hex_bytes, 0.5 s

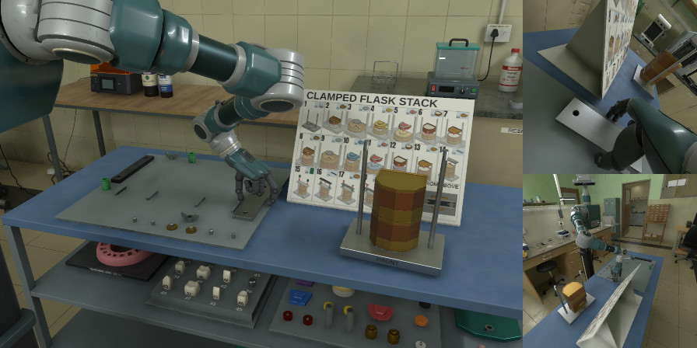R -25 524 1008, 0 100 0, 95 0 -32, 65, tips 15 7 124, 24 86 126, 6 87 125, -10 40 66, -22 39 59. Base. Camera 1397, -1 41 91, 100 2 0

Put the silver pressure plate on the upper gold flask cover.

8028007F48008008006E67FA8527FF8007B28007FB7BC801800800800800800800800800800
